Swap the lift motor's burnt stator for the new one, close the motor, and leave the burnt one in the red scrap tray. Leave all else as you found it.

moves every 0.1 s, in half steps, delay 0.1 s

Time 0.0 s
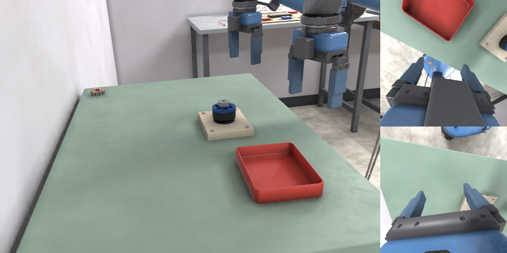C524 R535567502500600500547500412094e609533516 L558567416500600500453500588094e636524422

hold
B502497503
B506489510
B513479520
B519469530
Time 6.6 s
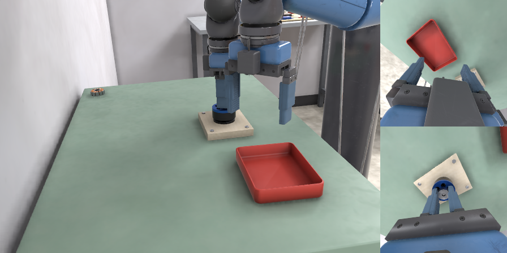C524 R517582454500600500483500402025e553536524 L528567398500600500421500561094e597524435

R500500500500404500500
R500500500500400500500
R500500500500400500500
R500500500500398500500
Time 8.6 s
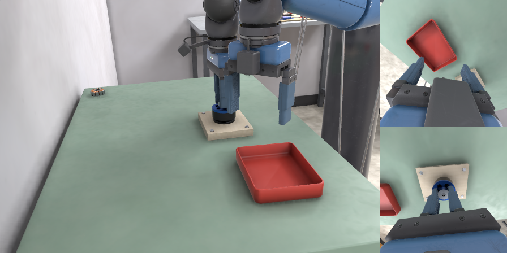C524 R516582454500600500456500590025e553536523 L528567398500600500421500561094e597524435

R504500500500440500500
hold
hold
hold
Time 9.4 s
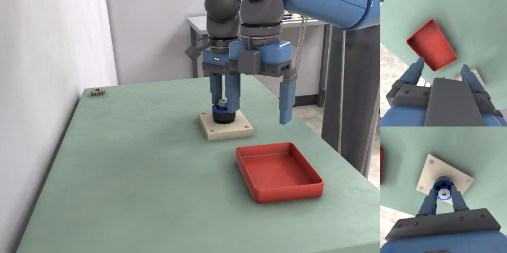C524 R517582454500600500428500569037e553536524 L528567398500600500421500561094e597524435

R500498500500546500500
R500498500500592500500
R500500500500610500500
R500500500500610500500
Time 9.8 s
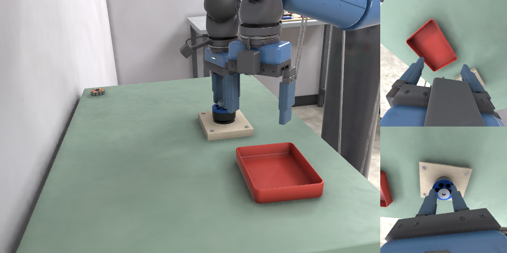C524 R517582454500600500474500597037e553536523 L528567398500600500421500561094e597524435

R500500500500610500500
R500500500500610500500
R500500500500610500500
R500498500500610500500
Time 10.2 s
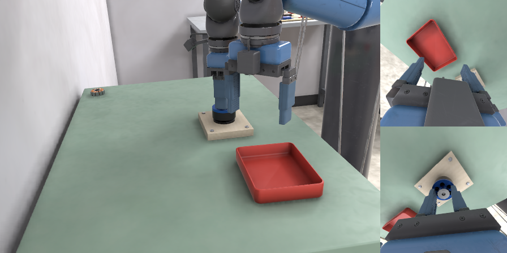C524 R517582454500600500554500584037e553536523 L528567398500600500421500561094e597524435

R500498500500610500500
R500500502500610500500
R500500502500610500500
R500500500500610500500
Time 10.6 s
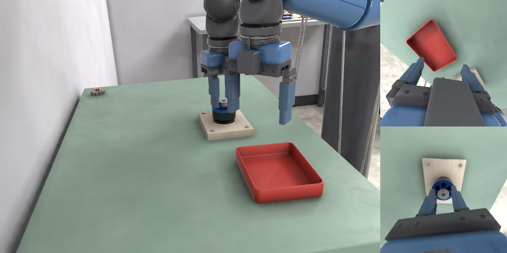C524 R516582454500600500599500516037e553536524 L528567398500600500421500561094e597524435

R500500500500610500500
R500500500500610500500
R502498500500610500500
R502498500500610500500
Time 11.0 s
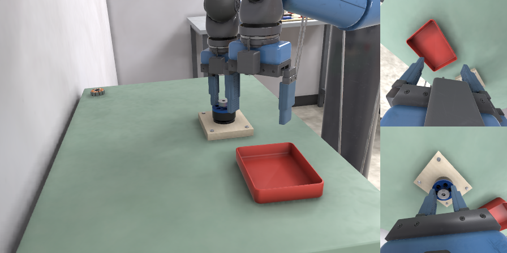C524 R516582454500600500584500446037e553536524 L528567398500600500421500561094e597524435

R500500500500610500500
R500500500500610500500
R500500500500610500500
R500500500500610500500
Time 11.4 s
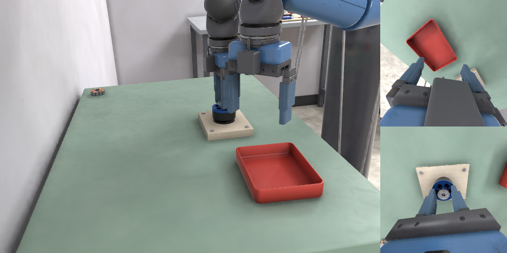C524 R517582454500600500517500401037e553536524 L528567398500600500421500561094e597524435

R500500500500612500500
R500498500500610500500
R500498500498610500500
R500500500498610500500
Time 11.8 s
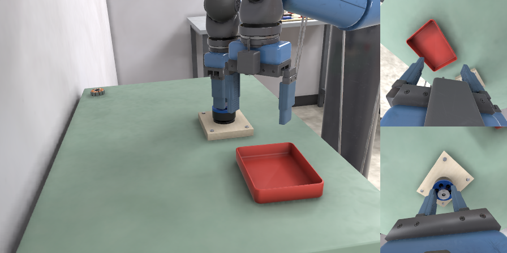C524 R516582454500600500430500428037e553536524 L528567398500600500421500561094e597524435

R502500502500610500500
R502500500500602500500
R500500500500564500500
hold
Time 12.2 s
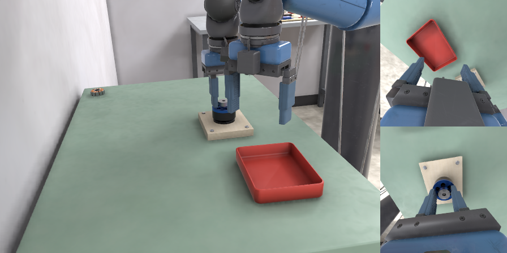C524 R517582454500600500401500489037e553536524 L528567398500600500421500561094e597524435

hold
R500498500500500500463
hold
hold
hold
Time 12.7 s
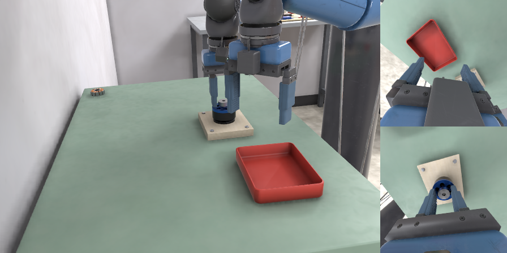C524 R517582454500600500400500491028e553536524 L528567398500600500421500561094e597524435

hold
hold
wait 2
R502500500500454500500
R502500500500408500500
